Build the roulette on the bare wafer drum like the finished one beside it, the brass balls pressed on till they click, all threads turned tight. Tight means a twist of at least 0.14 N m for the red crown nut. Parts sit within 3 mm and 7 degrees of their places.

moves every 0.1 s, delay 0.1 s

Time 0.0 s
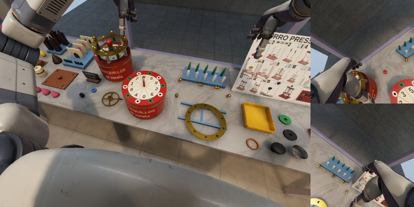C557 R584558354500600500526500597096t515488623i521606624m504606625r487607622l472604602e625551275 L473555380500600500474500404096t515512623i521394624m504394625r487393622l472396602e400549330

hold
B500500505
B500500518
B500500536
B500500552
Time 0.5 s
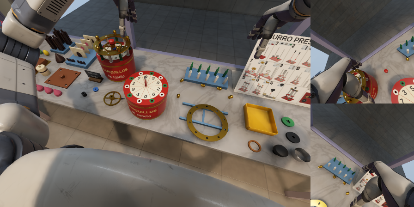C557 R584558354500600500526500597096t515488623i521606624m504606625r487607622l472604602e624551275 L473555380500600500474500404096t515512623i521394624m504394625r488393622l472396602e400549330

B500500563
B500500569
B500500569
B500500562
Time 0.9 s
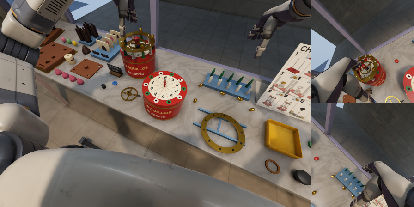C557 R584558354500600500526500597096t515488623i521606624m504606625r487607622l472604602e625551275 L473555380500600500474500403096t515512623i521394624m504394625r487393622l472396602e400549329

B500500549
B500500534
B500500516
hold
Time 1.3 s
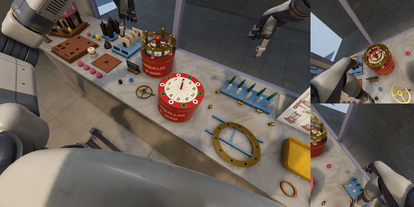C557 R584558354500600500526500597096t515488623i521606624m504606625r487607622l472604602e625551274 L473555380500600500474500404096t515512623i521394624m504394625r487393622l472396602e401549330

hold
hold
hold
hold
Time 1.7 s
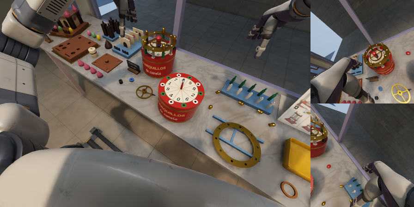C557 R584558354500600500526500597096t515488623i521606624m504606625r487607622l472604602e625551275 L473555380500600500474500404096t515512623i521394624m504394625r487393622l472396602e400549330

hold
Li501500500r500507501l500501501
Li502500500m501500500r500533498l501518507
Li502500500m502500500r501561474l505549500
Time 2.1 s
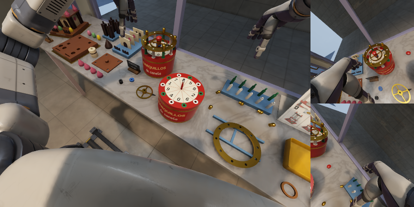C557 R584558354500600500526500597096t515488623i521606624m504606625r487607622l472604602e625551275 L473555380500600500474500404096t515512623i522395624m504394625r487404623l472400605e400549330

Lr502555453l507563474
Lr500531450l505544454
Li501500500l501517459
Ll500500479
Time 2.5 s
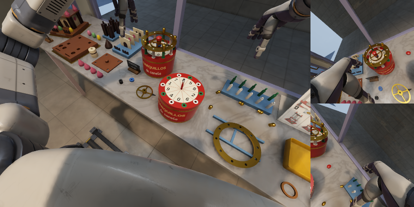C557 R584558354500600500526500597096t515488623i521606624m504606625r487607622l472604602e625551275 L473555380500600500474500404096t515512623i523394624m506394625r489460570l478462567e400549330

Lr501500496l501500496
L498505500500499500500t500490501i500514501m500511500l501499497
L494514500500497500500t500488501i500515501m500512500
L488526501500495500500t500487501i500513500m500512500
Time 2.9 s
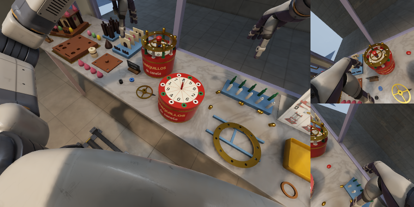C557 R584558354500600500526500597096t515488623i521606624m504606625r487607622l472604602e625551275 L472558380500600500475500403085t515504624i524406626m506402625r490460566l479461560e399550329

L482540502501492500500t500488500i500511500m500512500
L478550502501490500500t500487500i500512500m500512500
L475556502501488500500t500488500i500512500m500512500
L475557502501488500500t500488500i500512500m500512500
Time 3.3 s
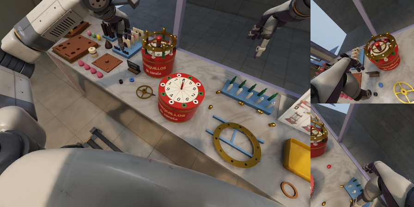C557 R584558354500600500526500597096t515488623i521606624m504606625r487607622l472604602e625551275 L464577381500600501489501401056t515489624i524420625m506417625r490460566l479461559e391558322

L475557503501488500500t500489500i500510500m500512500
L475557503501488500500t500490500i500505500m500511500e482512480
L474557502501488500500t500498500i500504500m500505500
L476556502501489500500t500497500m500503500
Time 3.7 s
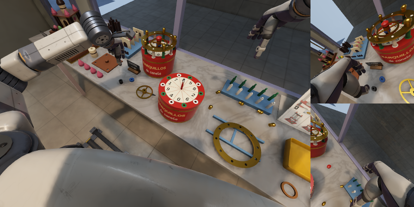C557 R584558354500600500526500597096t515488623i521606624m504606625r487607622l472604602e625551275 L454600382500600502506502400034t515478624i524429625m506430625r490460566l479461559e384564314

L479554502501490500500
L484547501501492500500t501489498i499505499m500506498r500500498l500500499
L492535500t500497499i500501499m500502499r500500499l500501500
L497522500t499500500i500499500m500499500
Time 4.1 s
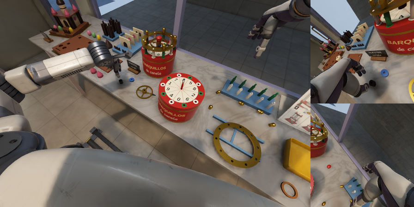C557 R584558354500600500526500597096t515488623i521606624m504606625r487607622l472604602e625551275 L447619383500600503517503401023t516472623i523434625m506434624r490460565l479461559e382569310

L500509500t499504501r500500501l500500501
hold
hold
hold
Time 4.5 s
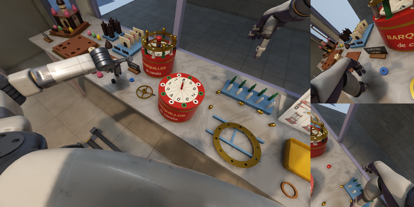C557 R584558354500600500526500597096t515488623i521606624m504606625r487607622l472604602e625551275 L447622383500600503517503401030t515476624i524431625m506431625r490460566l478461560e382570309

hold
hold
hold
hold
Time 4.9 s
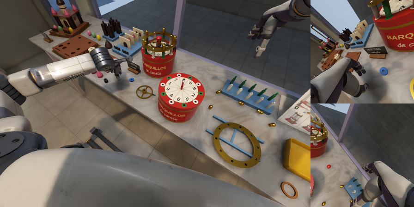C557 R584558354500600500526500597096t515488623i521606624m504606625r487607622l472604602e625551275 L447622383500600503517503401030t515476624i524431625m506431625r490460566l478461560e382570309

L488496501500495500500
L474492502500489500500
L458488502500483500500
L452488502500481500500
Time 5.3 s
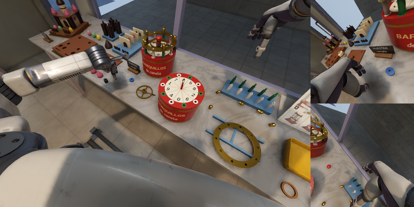C557 R584558354500600500526500597096t515488623i521606624m504606625r487607622l472604602e625551275 L438619383499600503530503405030t515476624i524431625m506431625r490460566l478461560e379567307

L464501502500486500500e490489490
L484514501500493500500
L496514501
L500507500
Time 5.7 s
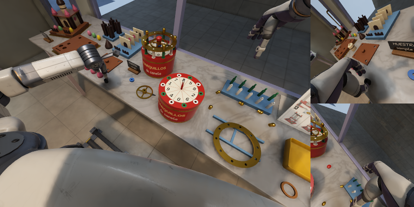C557 R584558354500600500526500597096t515488623i521606624m504606625r487607622l472604602e625551275 L428622384499600503542503409030t515476624i524431625m506431625r490460566l478461560e376565304

hold
hold
L498497500500509500500
L497495501500519500500
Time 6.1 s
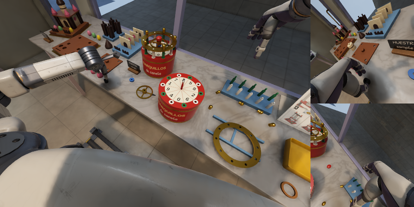C557 R584558354500600500526500597096t515488623i521606624m504606625r487607622l472604602e625551275 L428622384499600503541503409030t515476624i524431625m506431625r490460566l478461560e377565304

L494491500500530500500
L494490500500537500500
L493490500500540500500
L493493501500538500500
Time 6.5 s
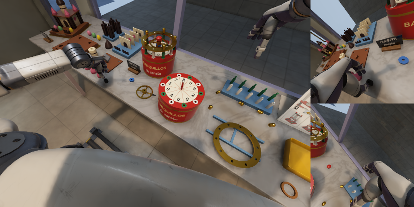C557 R584558354500600500526500597096t515488623i521606624m504606625r487607622l472604602e625551275 L426618384500600503491503400030t515476624i524431625m506431625r490460566l478461560e370558295

L495503502501527499500
L497514501501515499500
L499515500
L500507500
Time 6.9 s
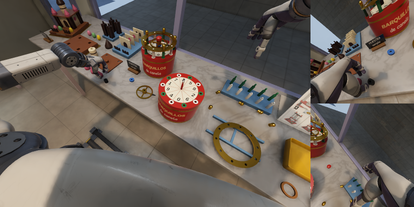C557 R584558354500600500526500597096t515488623i521606624m504606625r487607622l472604602e625551275 L424622384501600503465504406030t515476624i524431625m506431625r490460566l478461560e369557293

hold
hold
L501511500
L501521500
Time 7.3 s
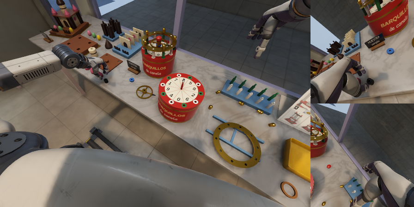C557 R584558354500600500526500597096t515488623i521606624m504606625r487607622l472604602e625551275 L424623385501600504466504406030t515476624i524431625m506431625r490460566l478461560e369557294

L501526500
L500522500t500494500i500505500m500504500
L500513500
Li500505500m500504500
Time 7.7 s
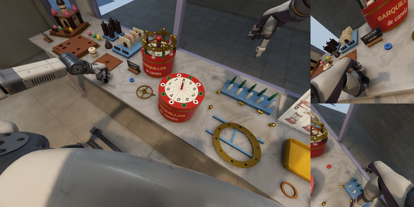C557 R584558354500600500526500597096t515488623i521606624m504606625r487607622l472604602e625551275 L425632384501600503466504406023t515472624i524435625m506433625r490460566l478461560e370560295

L500500500t500496500i500505500m500504500
L500500500t500496500i500505500m500504500
Lt500496500i500505500m500504500
Lt500501500i500501500m500505500
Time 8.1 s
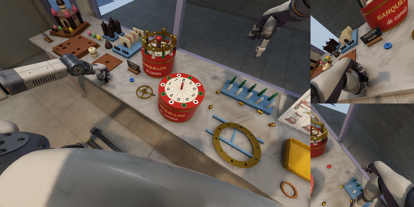C557 R584558354500600500526500597096t515488623i521606624m504606625r487607622l472604602e625551275 L425632384501600503466504406016t515469625i524439626m506437625r490460566l478461560e370560295

Lt501496499i499502499m500501499
Lt501490497i499504498m500502498r500500498l501500498
Lt501487496i499505498m500502498r500500497
Lt501489497m500503499l501500497
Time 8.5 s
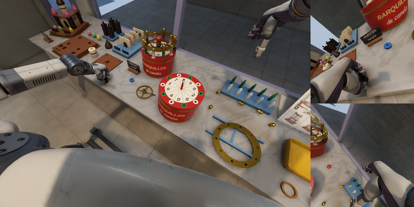C557 R584558354500600500526500597096t515488623i521606624m504606625r487607622l472604602e625551275 L425632384501600503466504406014t515468624i524439625m506438625r490460564l479461558e370560295

Lm500504499r500500497
L501498500i499506498r500500497l501500497
L504488498500501500500m500505498
L511477496500503500500t501490497r500500497l500500498
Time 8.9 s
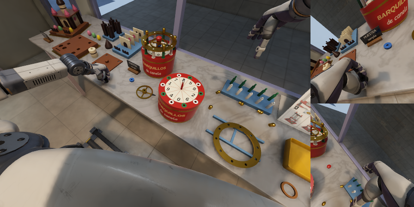C557 R584558354500600500526500597096t515488623i521606624m504606625r487607622l472604602e625551275 L425631384501600503466504406014t515467624i524439625m506438625r490460561l479461556e370560295

L528472488500509500500t502489497l500500498
L546472480500514500500r500500497l500500498
L558471476500517500500l500499498
L560471476500517500500t502488496i499507498m500505498r499499498
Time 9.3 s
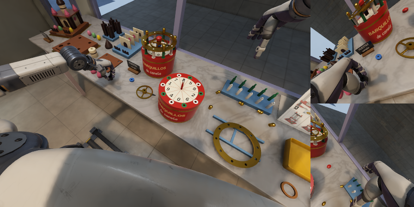C557 R584558354500600500526500597096t515488623i521606624m504606625r487607622l472604602e625551275 L441619377502600503450504413014t515467624i524439625m506438625r491460558l479460553e371559296

L561471475499518500500t501487496l500499499e512503521
L560471475499518500500m500506498l500499499e516505525
L560471475500518500500r500499499e520507528
L561471475500518500500t502487496l500499499
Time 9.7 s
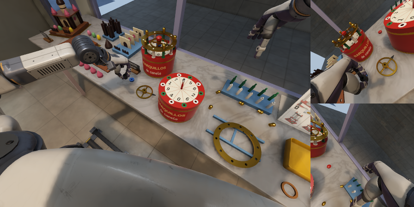C557 R584558354500600500526500597096t515488623i521606624m504606625r487607622l472604602e625551275 L466606367502600503430503429013t514467624i524440625m506438625r490459557l478459552e377562306

L560471475500517500500
L561470475499518499500t502489497m500505498r500498499
L561471475499518500500t502491498i499505499m500504499
L560471475500517500500
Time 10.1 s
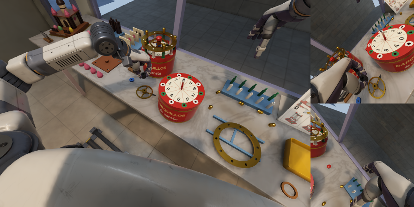C557 R584558354500600500526500597096t515488623i521606624m504606625r487607622l472604602e625551275 L491594356503600502414503449013t515467624i524440625m506438625r490457556l478458551e391564321

L561471474500517500500m500504498e548495536
L560471475500518499500e552490533
L558472476500518499500
L553476478499516500500
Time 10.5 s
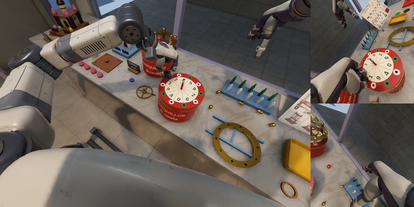C557 R584558354500600500526500597096t515488623i521606624m504606625r487607622l472604602e625551275 L516582346503600501404503472014t515467624i524439626m506438625r490457556l478458551e413561335

L539489483499511500500
L524502490500506500500
L509506497t501490497i498506498
L502503499500501499500
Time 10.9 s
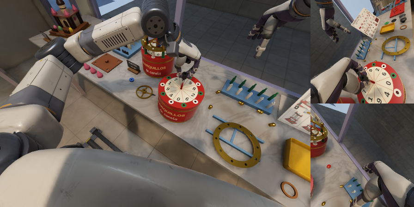C557 R584558354500600500526500597096t515488623i521606624m504606625r487607622l472604602e625551275 L527580341503600501402503483014t515467624i524439626m506438625r490457556l478458551e424561339

hold
hold
hold
L500502501497500499500
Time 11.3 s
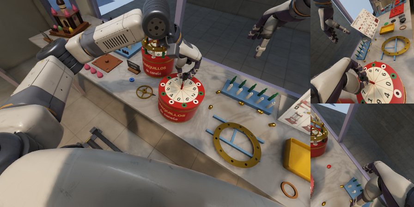C557 R584558354500600500526500597096t515488623i521606624m504606625r487607622l472604602e625551275 L527581341503600500402503483014t515467624i524439626m506438625r490457556l478458551e424561339

L499503501495500499500
L499505501496500499500
L500506501
L500506500
